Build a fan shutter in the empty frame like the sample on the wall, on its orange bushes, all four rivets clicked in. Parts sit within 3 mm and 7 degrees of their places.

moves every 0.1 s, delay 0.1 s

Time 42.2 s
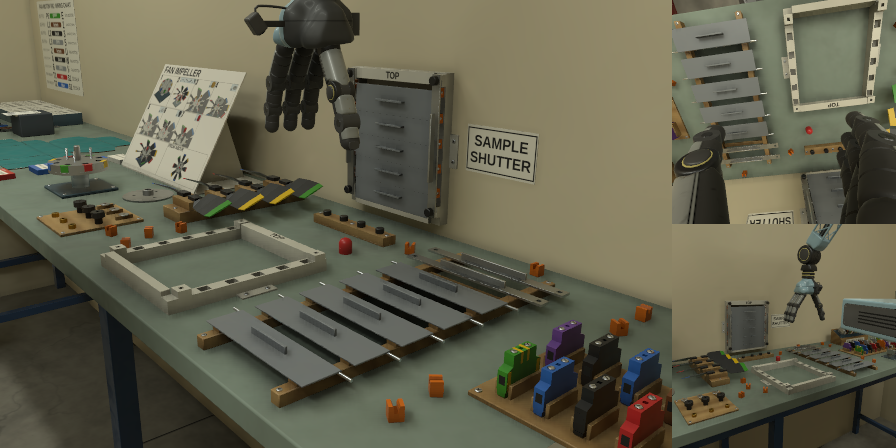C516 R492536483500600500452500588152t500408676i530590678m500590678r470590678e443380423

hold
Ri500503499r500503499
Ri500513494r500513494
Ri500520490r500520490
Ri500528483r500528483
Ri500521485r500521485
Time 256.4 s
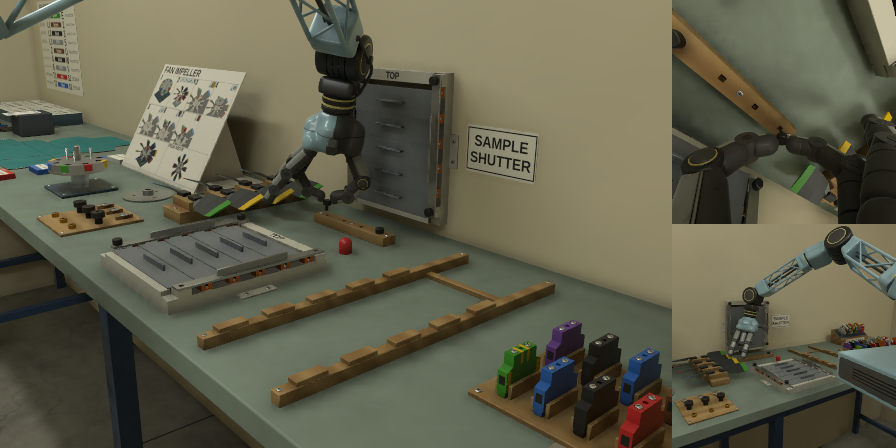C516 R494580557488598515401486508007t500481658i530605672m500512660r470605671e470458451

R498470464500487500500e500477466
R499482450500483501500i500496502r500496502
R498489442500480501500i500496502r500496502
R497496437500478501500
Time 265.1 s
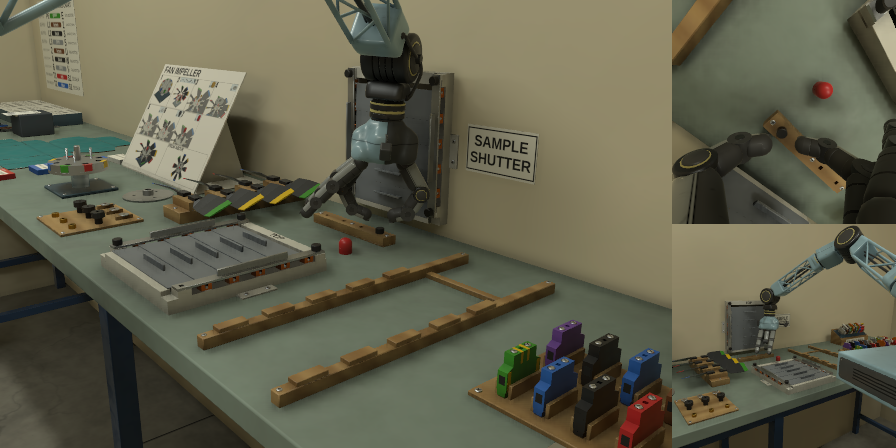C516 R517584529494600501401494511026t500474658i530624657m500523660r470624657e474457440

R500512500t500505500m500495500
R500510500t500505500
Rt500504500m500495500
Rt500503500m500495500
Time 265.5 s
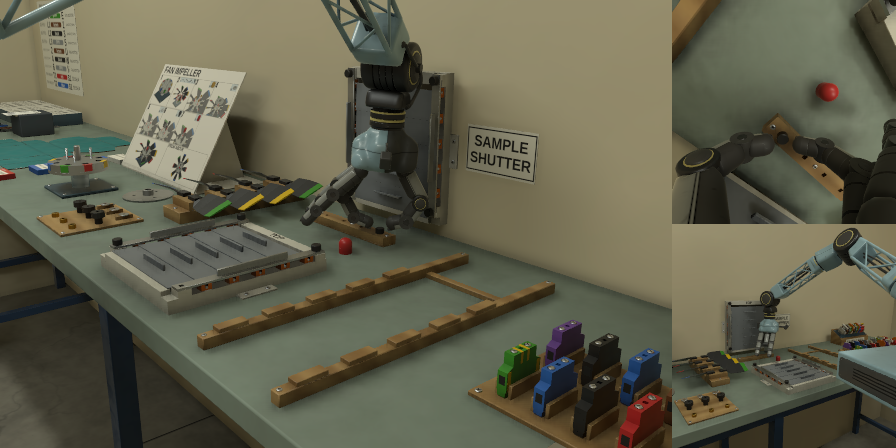C516 R518588529494600501401494511018t500478658i530624657m500519660r470624657e475459441

Rt500503500m500495500
Rt500503500m500495500
R500500500t500504500m500495500
Rt500504500m500495500
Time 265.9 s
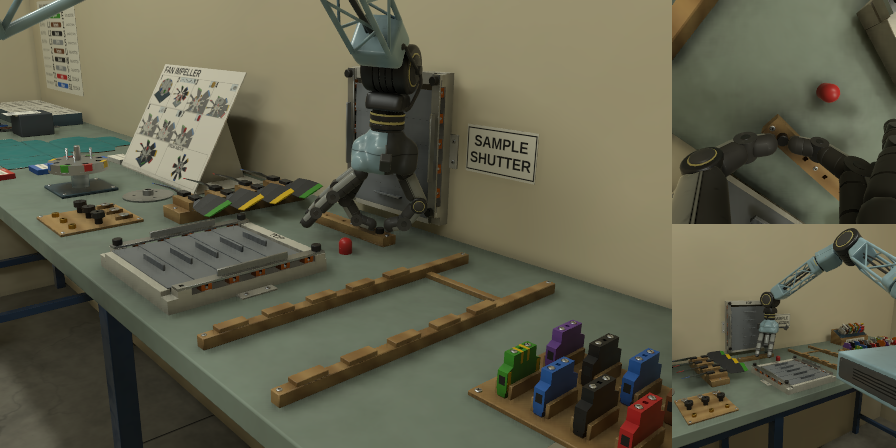C516 R518588529494600501401494511010t500480658i530624657m500514660r470624657e475459441

Rt500500499m500499499
Rt500501498i500498502m500496497r500498502
Rt500502498i500493506m500495497r500495504
Rt500503498i500493506m500494497r500494505
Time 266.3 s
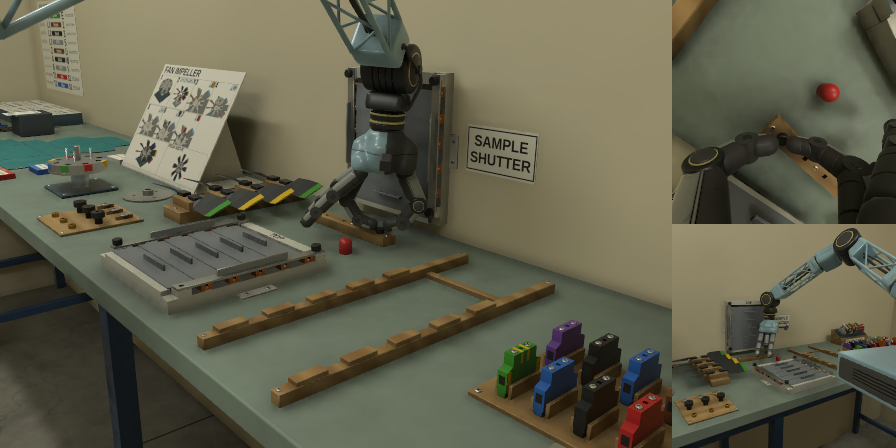C516 R518588529494600501401494511008t500481658i530624657m500513660r470624657e475459441

Rt500504498i500492506r500492506
Ri500492506m500493497r500492506
R500499500t500505498i500492506m500492496r500492506
R500493500i500492505m500491496r500492505
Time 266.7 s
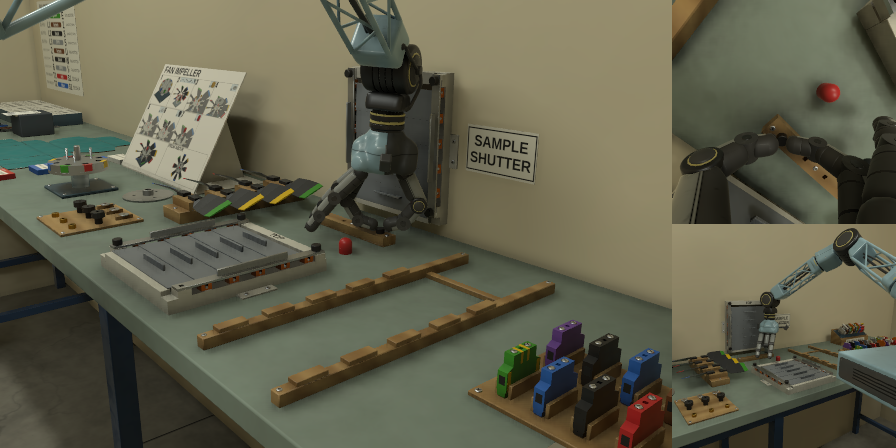C516 R518588529494600501401494511008t500481658i530615665m500512660r470616664e475459441

R499484500t500506497i500492505m500491495r500492505
R497470497i500492505r500492505
R493461493i500492505r500493504
R482462481500500501500i500493504r500493504
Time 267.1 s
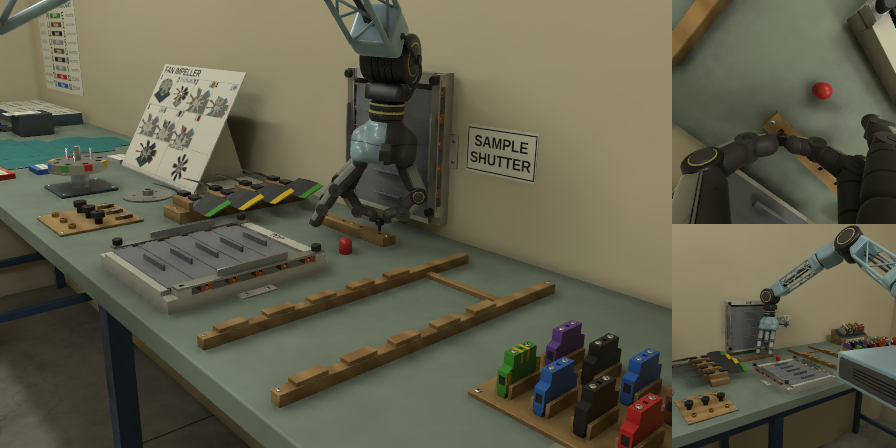C516 R517582529494600501401494511008t500481658i530605671m500512660r470606670e474455439

R470471470i500496502r500493504e484463470
R459482460r500494503e481461466
R454489454i500498500r500495503e477460465
R451494452
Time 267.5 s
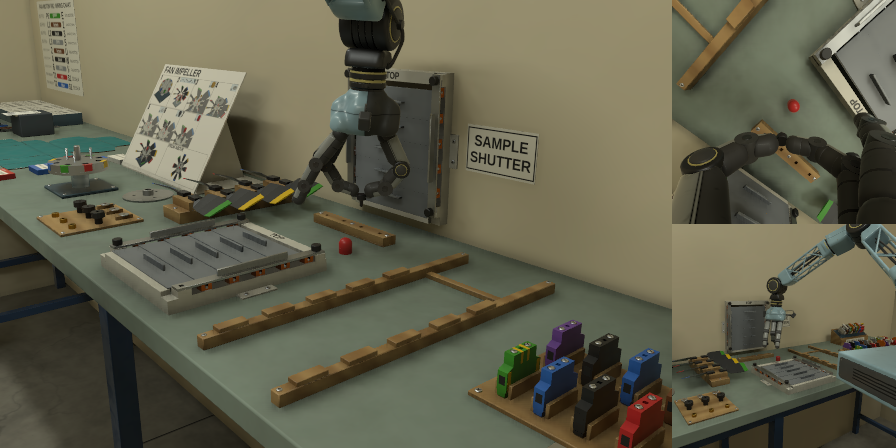C516 R506570518494600501401494511008t500481658i530599675m500512660r470598675e467440428

R450495451i500497501r500498501
R450497451
R450498451
R451501451
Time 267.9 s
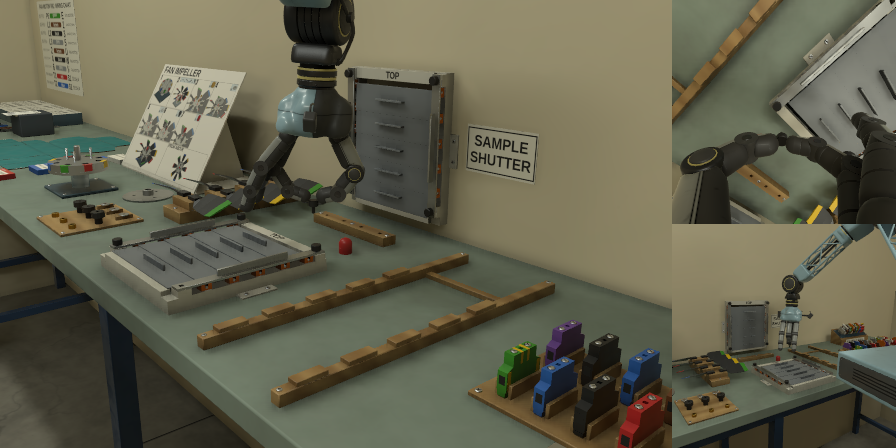C516 R486568498495600501401494511008t500481658i530596676m500512660r470595676e455424416

R451502451
R450504452
R450505452
R453506454
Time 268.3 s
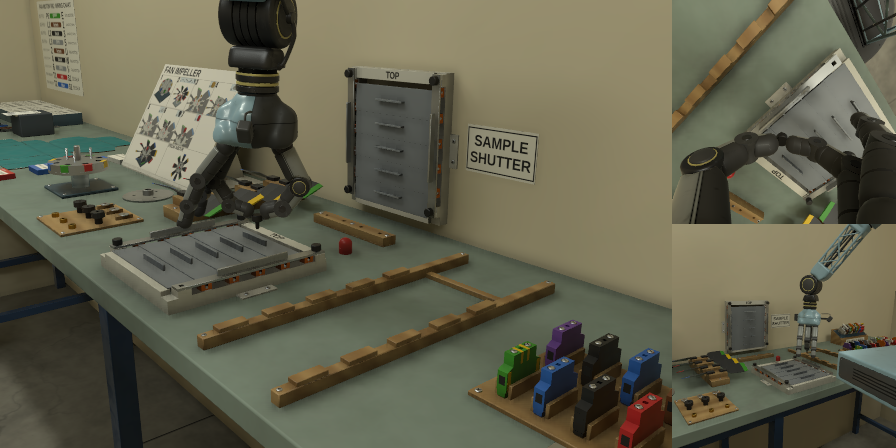C516 R467568478495600501401494511008t500481658i530595676m500512660r470595676e441413407

R457507457
R466511466
R476515476
R487518487
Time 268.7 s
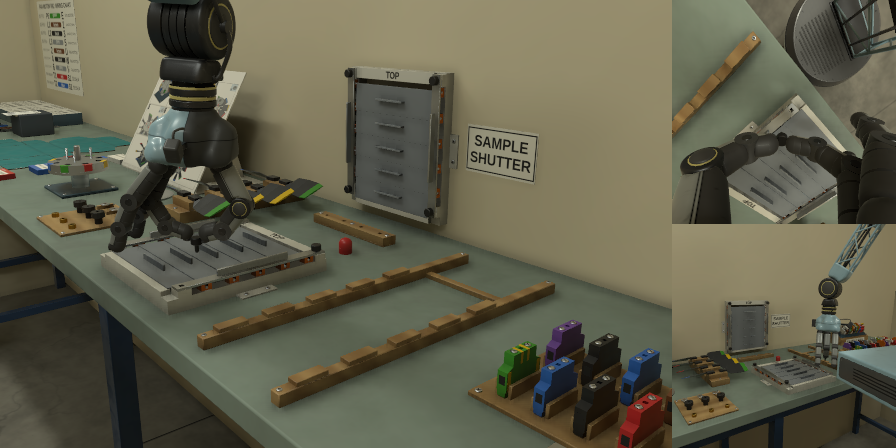C516 R449571461494600501401494511008t500481658i530595676m500512660r470595676e429405402

R494519495
R498513499
R500506500
hold
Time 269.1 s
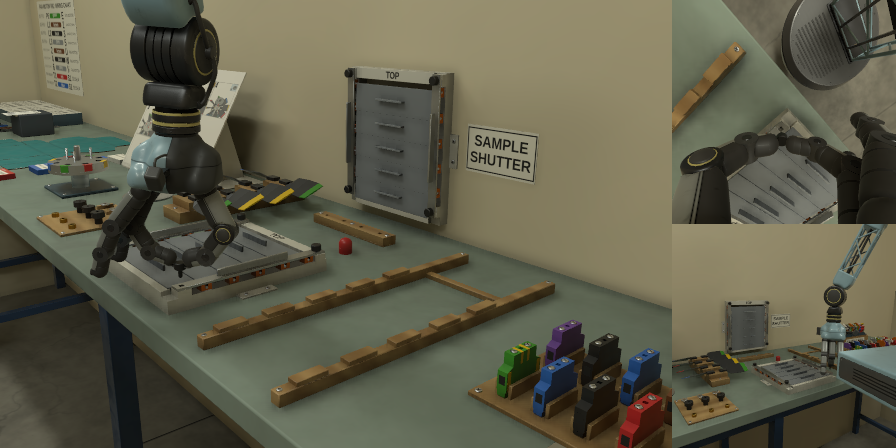C516 R445578458493600501401493511008t500481658i530595676m500512660r470595676e432407405

hold
hold
hold
R500500500
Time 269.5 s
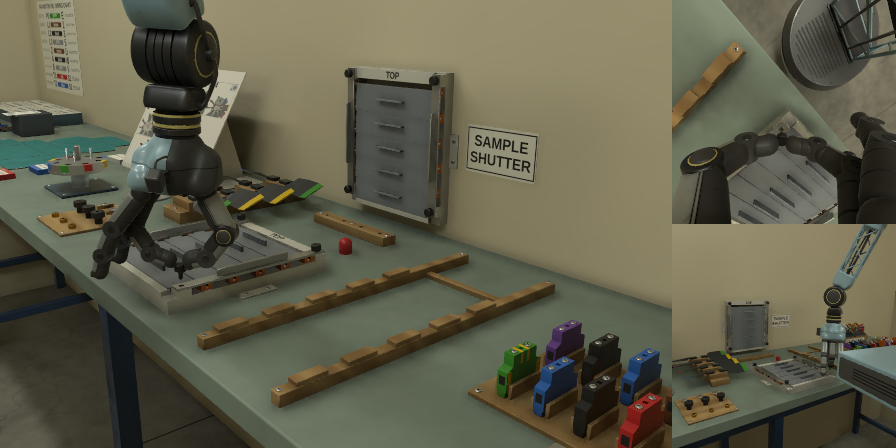C516 R445579458493600501401493511008t500481658i530595676m500512660r470595676e433408405

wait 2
R500501500
R500504500
R500506500
R500506500
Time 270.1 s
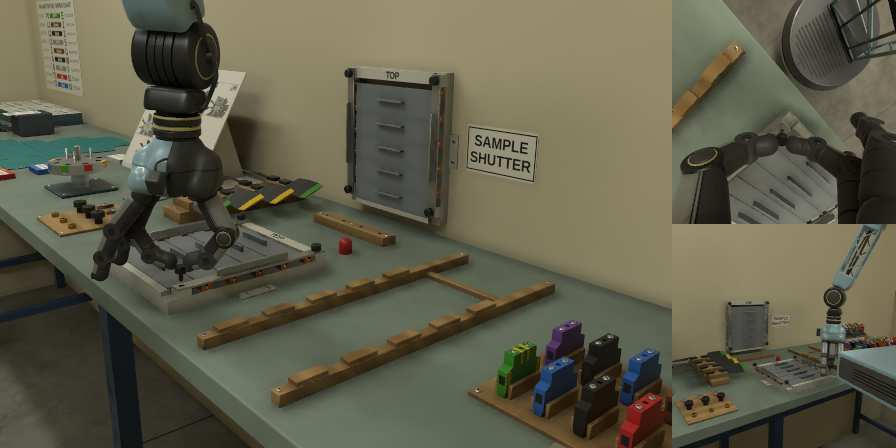C516 R446580458493600501401493511008t500481658i530595676m500512660r470595676e433408406

R500504500
R500503500
R500503500
R500504500
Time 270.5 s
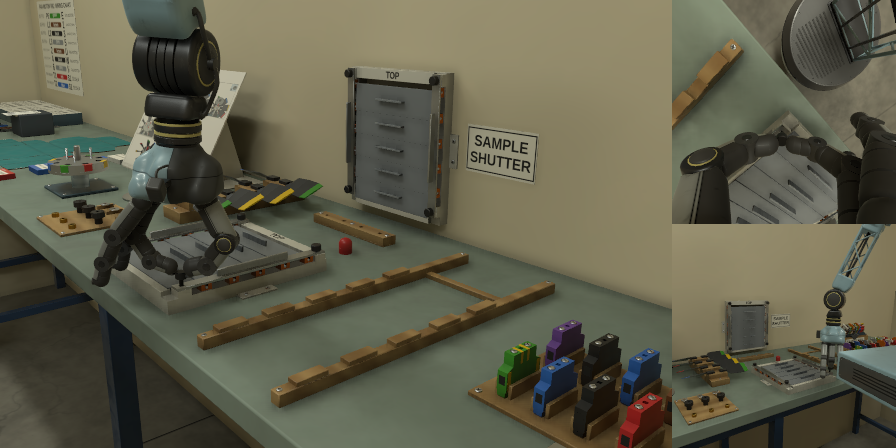C516 R446581458493600501401493511008t500481658i530595676m500512660r470595676e435409407

R500505499
R500504499
R500503500
R500500500
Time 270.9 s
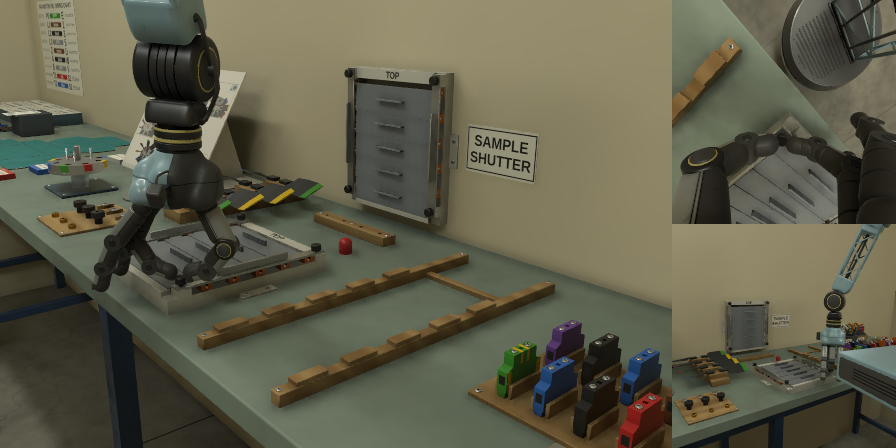C516 R445583457493600501401493511008t500481658i530595676m500512660r470595676e436410408

hold
hold
hold
hold
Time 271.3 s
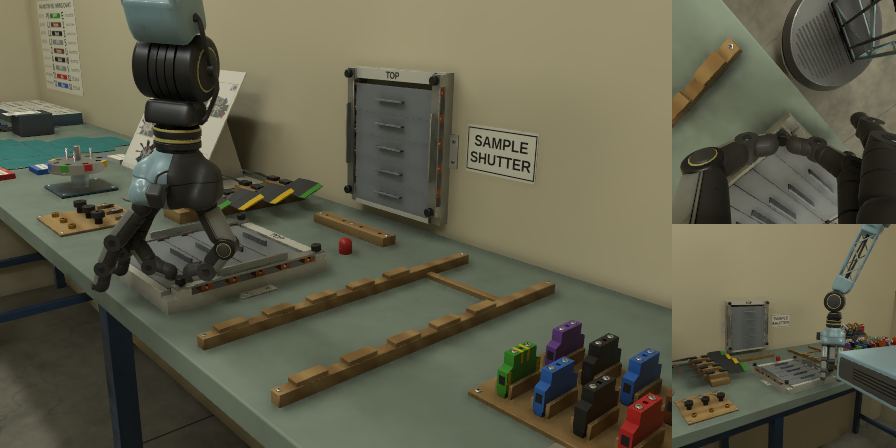C516 R445583458493600501401493511007t500481658i530595676m500512660r470595676e436410408

hold
R501502500
R501505500t500511494i500504498m500482489r500505498
R500507500t500518489i500505498m500472480r500506497
R500509500t500522486i500503499m500466474r500503499
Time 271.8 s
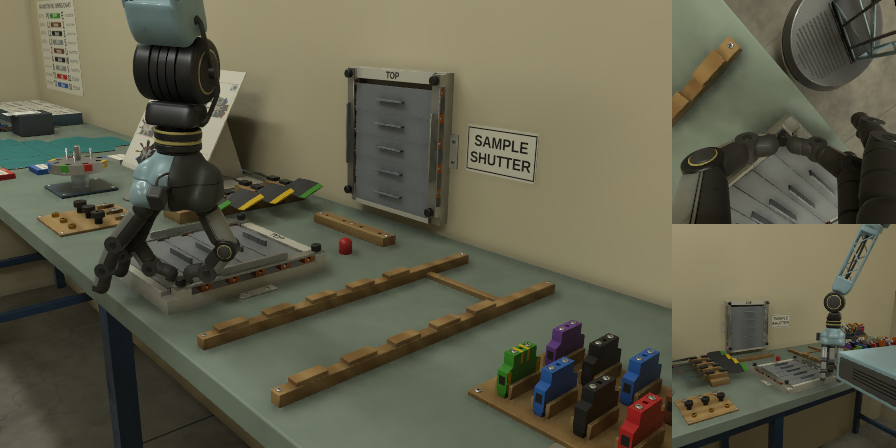C516 R446584458493600501401493511008t500482658i530597675m500513660r470597675e437410409

R500511499i500499500r500499500
R500512498i500496501m500466475r500497501
R500512498i500497501r500497501
R500512498
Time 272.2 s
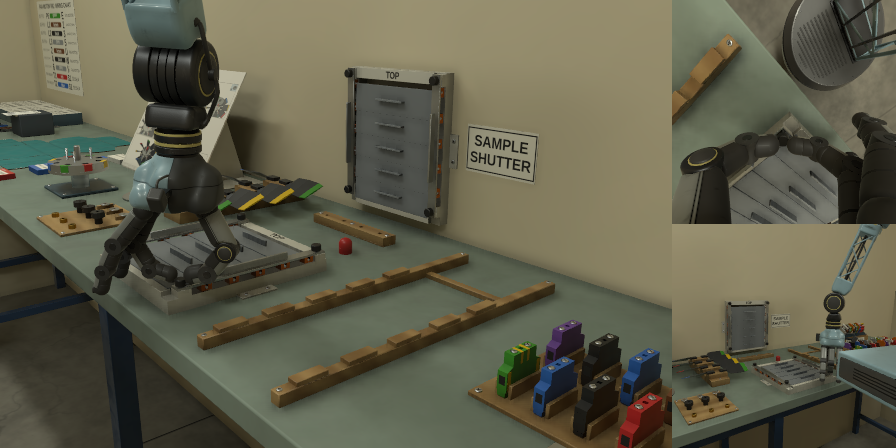C516 R446584458494600501401494511008t500482657i530596675m500514659r470597675e438411410

hold
Ri500499501m500465477r500498501
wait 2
R500508498t500518490i500498501m500469481r500498501
R499504498t500515492i500497501m500473485r500498501
R500501498t500512494m500478489r500498501
R500499498t500510496i500499500m500482492
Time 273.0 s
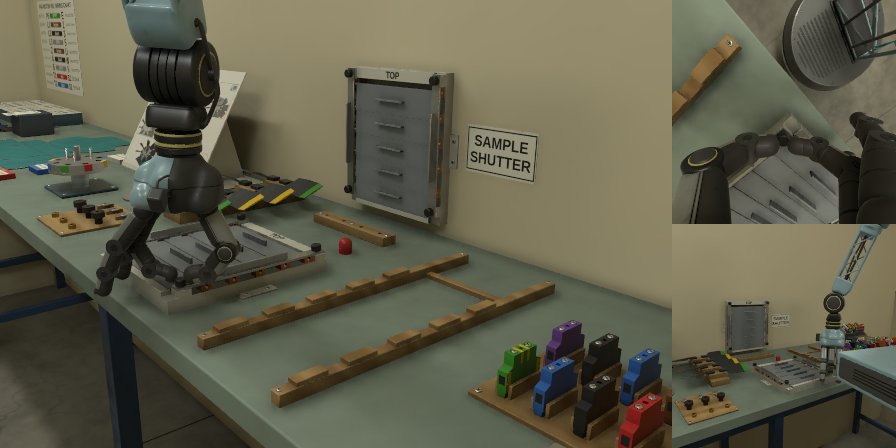C516 R446584458494600501401494511008t500482657i530593677m500514659r470594677e437411409

R500497498t500509496m500484493
R500496498t500508496i500501499m500485493r500501500
Rt500507496i500502500m500487493
hold
